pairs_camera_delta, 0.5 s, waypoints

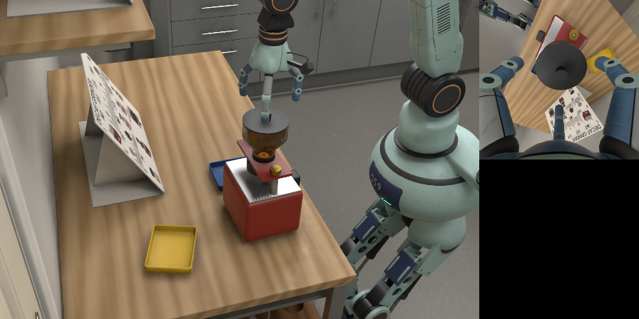R 64 -130 1230, -3 79 62, -93 21 -31, 120, tips 0 -68 147, 59 34 146, -59 34 146. Base. Camera 1002, 2 -79 -61

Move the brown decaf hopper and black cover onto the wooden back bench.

position x=-4 y=+52 z=+38 grip=+1 thumb thumb_x=+0 thumb_y=+0 thumb_z=+1 index index_x=+0 index_y=+0 index_z=+0 middle middle_x=+0 middle_y=+0 middle_z=+0 | base forward=+1 left=+0 turn_left=+0.0
